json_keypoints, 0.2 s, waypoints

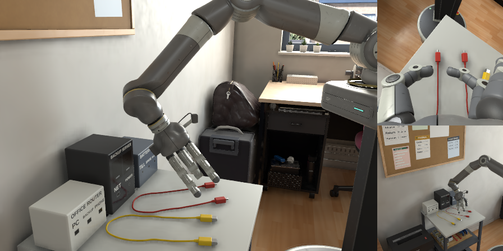R 543 -69 55, -57 7 -82, -2 100 9, 28, tips 0 -27 158, 30 125 157, 0 25 160, -30 124 157. Base. Camera 740 754 468, -19 -93 -30, -98 20 1
{"arm": {"points": [612.2, -76.6, 153.0, 543.6, -92.7, 52.9, 542.8, -44.6, 57.4], "thumb": [0.0, -26.9, 157.7], "index": [30.3, 124.5, 156.9], "middle": [0.0, 24.7, 160.1], "ring": [-30.3, 124.5, 156.9]}, "base": [0.0, 0.0, 0.000]}

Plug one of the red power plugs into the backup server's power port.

{"arm": {"points": [585.0, -78.5, 129.0, 516.5, -94.6, 28.9, 515.7, -46.9, 33.3], "thumb": [0.0, -26.5, 157.6], "index": [30.3, 124.4, 157.2], "middle": [0.0, 24.9, 160.3], "ring": [-30.3, 124.4, 157.2]}, "base": [0.1, 0.0, 0.000]}
